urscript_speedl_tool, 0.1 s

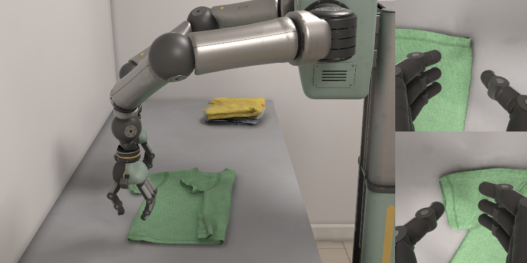R -224 702 1656, 0 100 0, 94 0 34, 42, tips 0 -30 145, 23 30 147, 0 29 146, -23 29 147. L -191 683 1320, 0 100 1, -99 0 13, 49, tips 0 34 145, 23 -32 147, 0 -33 147, -23 -33 147. Base. Camera 763, -1 33 94, 100 3 0

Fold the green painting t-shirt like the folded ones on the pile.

speedl(in_tool([0.000, 0.000, 0.000, 0.00, 0.00, 0.00]), a=5) # right
rq_move(181) # right
set_thumb([0.000, 0.023, 0.001]) # right
set_index([0.000, 0.014, 0.002]) # right
set_middle([0.000, 0.020, 0.002]) # right
set_ring([0.000, 0.016, 0.002]) # right
speedl(in_tool([0.000, 0.000, 0.000, 0.00, 0.00, 0.00]), a=5) # left
rq_move(154) # left
set_thumb([0.000, 0.000, 0.000]) # left
set_index([0.000, 0.000, 0.000]) # left
set_middle([0.000, 0.000, 0.000]) # left
set_ring([0.000, 0.000, 0.000]) # left
set_base([0.000, 0.000, 0.00])
